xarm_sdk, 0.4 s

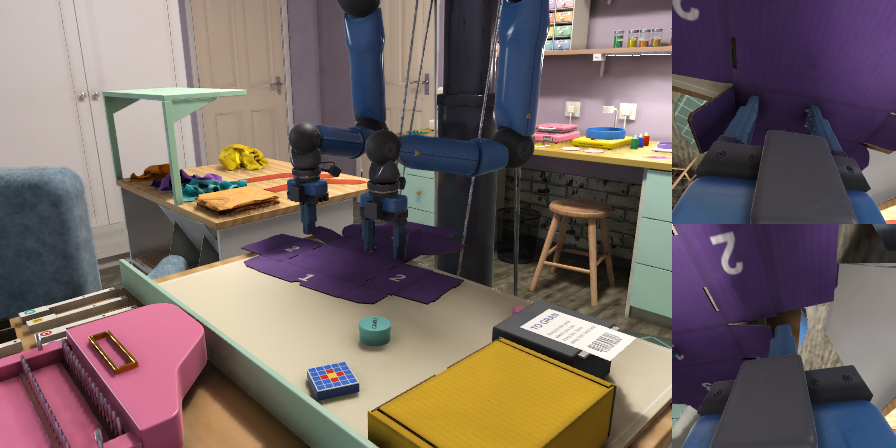R 371 -177 29, 0 0 -100, 0 -100 0, 0. L 374 51 24, 0 0 -100, 0 -100 0, 70. Base. Camera 1289 713 423, -72 -63 -29, -65 76 -3
right.set_servo_cartesian([371.3, -177.3, 29.2, -179.9, 0.0, 0.1])
right.set_gripper_position(0)
left.set_servo_cartesian([373.9, 51.2, 23.8, 180.0, -0.2, 0.0])
left.set_gripper_position(629)
base.move(0.0, 0.0, 0.0)

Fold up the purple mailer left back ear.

right.set_servo_cartesian([371.9, -147.6, 62.3, -178.8, 0.0, -0.1])
left.set_servo_cartesian([374.2, 51.3, 16.6, 179.7, -0.2, 0.0])
